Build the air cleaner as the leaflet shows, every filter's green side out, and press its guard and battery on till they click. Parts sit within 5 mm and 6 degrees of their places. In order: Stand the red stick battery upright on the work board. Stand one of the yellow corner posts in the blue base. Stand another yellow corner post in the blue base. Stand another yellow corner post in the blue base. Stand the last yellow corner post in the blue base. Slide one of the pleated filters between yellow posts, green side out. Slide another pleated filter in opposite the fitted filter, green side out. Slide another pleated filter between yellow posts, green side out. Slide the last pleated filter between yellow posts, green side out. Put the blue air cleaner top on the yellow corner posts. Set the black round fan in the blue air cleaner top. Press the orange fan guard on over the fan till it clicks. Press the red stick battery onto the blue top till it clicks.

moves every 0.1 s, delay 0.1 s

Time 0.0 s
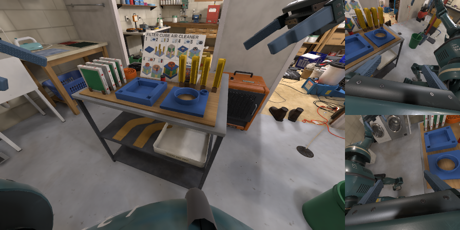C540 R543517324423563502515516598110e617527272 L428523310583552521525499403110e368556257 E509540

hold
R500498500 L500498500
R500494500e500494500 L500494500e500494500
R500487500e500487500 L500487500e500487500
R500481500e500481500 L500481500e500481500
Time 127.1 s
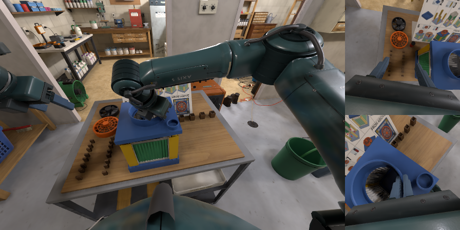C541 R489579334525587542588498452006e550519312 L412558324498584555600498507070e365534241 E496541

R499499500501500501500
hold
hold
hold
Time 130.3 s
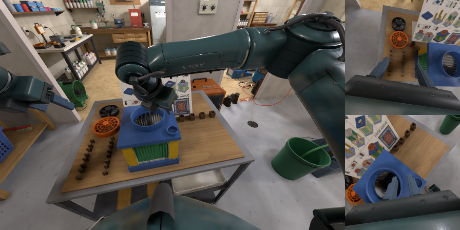C541 R494568335522586545589501454030e558514311 L412558324498584555600498507070e365534241 E496541

R549489500501490500540
R550493501501490499532
R550495500501490499500e558503479
R550497500500489499500e558506474
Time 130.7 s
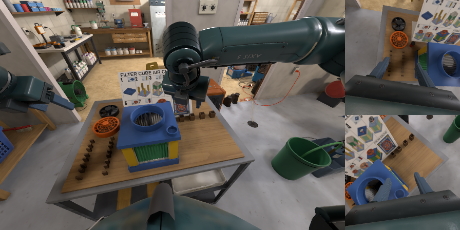C541 R514562335516585550594502467066e581513306 L412558324498584555600498507070e365534241 E496541

R550498500500489499500
R550498500501489500500
R550498500501490500500
R550497500501490500500
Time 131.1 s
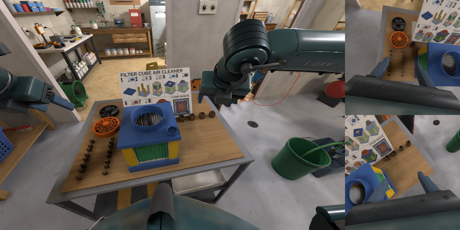C541 R536561335507585552599501484080e606518293 L412558324498584555600498507070e365534241 E496541

R550497500501490499500
R549498499501491499500
R545498499500493500500
R539499500500494500500
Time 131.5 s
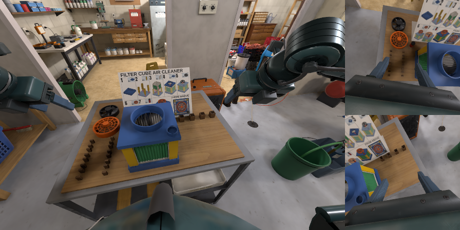C541 R557560335500584555600501498080e624528273 L412558324498584555600498507070e365534241 E496541

R529499500500496500500
R519499500500498500500
R509499500
hold
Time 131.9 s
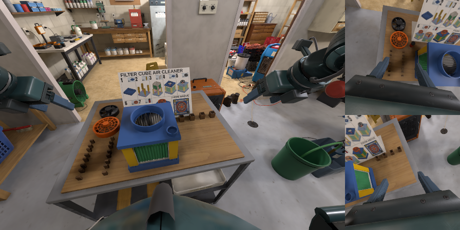C541 R571559335496584554600502505080e630534260 L412558324498584555600498507070e365534241 E496541

R500500500500500499500
hold
B500501499
B499505489
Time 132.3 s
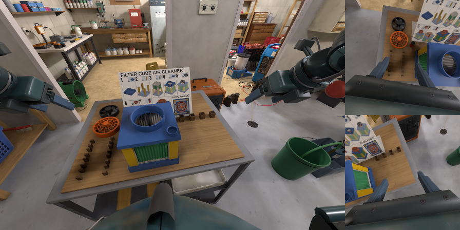C541 R571559335497584554600501505080e630534260 L412558324498584555600498507070e365534241 E496541

B497512472
B496519455
B496523445
B496524444
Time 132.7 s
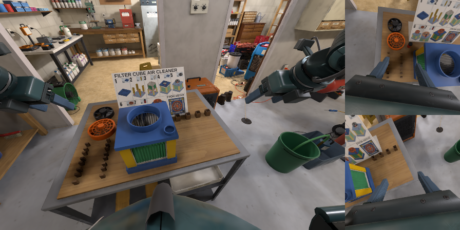C541 R571559335497584554600501505080e630534260 L412558324498584555600498507070e365534241 E496541

B496520453
B497513469
hold
R501501501
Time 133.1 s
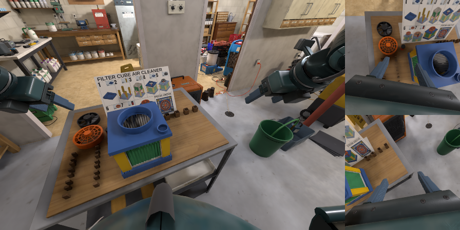C541 R571559335497584555600501505080e631535260 L412558324498584555600498507070e366534241 E496541

hold
hold
hold
hold
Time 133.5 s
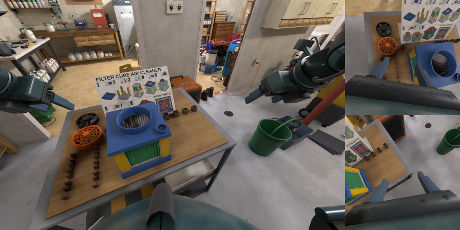C541 R571559335497584554600501505080e630534260 L412558324498584555600498507070e365534241 E496541

hold
L495506506500499500500
L490513514
L484522523500497500500
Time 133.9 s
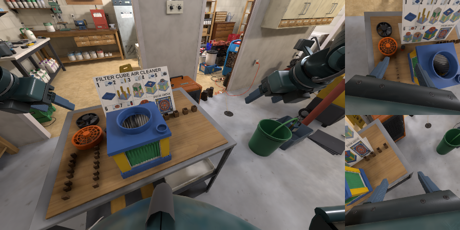C541 R571559335497584554600501505080e630534260 L410560327498584555600498508070e365534241 E496541

L480527529500496500497
L477530532501495500500
L476531533501495500497
L475531533501494501500
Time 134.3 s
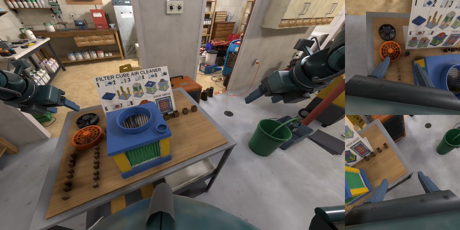C541 R571559335497584554600501505080e630534260 L401573340494584554599497514065e366536246 E496541

L475531534501494501497
L475531534501493500500
L475531534501493500500e507500523
L475531534501493501500
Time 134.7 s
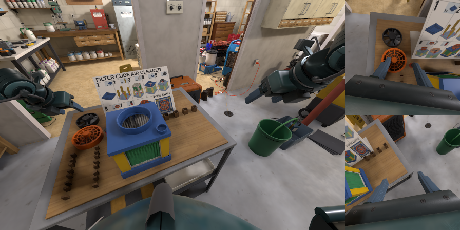C541 R571559335497584554600501505080e630534260 L391585353489583554597498523062e368537253 E496541

L475530534501493501500
L475531534501494500500
L475531534501494500497
L476531534501494501497
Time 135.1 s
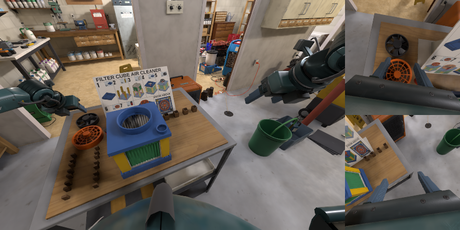C541 R571560335497584554600501505080e630535260 L379600369483583553594498533062e374540268 E496541

L477530533501494501500
L479527530501495500500
L482524526501497500500
L487518519501498501500
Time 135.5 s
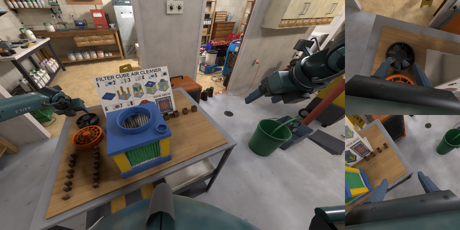C541 R571560335497584554600501505080e630535260 L371611380480583552592498539059e380545278 E496541

L492511513
L497505507501499500500
L499502503
hold
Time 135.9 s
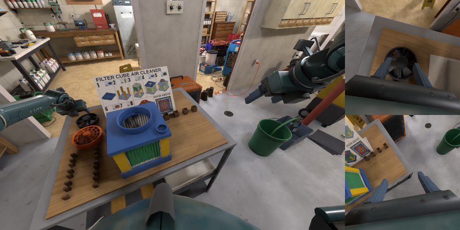C541 R571560335497584554600501505080e630535260 L368616385479583552591498540059e386549284 E496541

hold
hold
L500507502
L499514504
L499520506
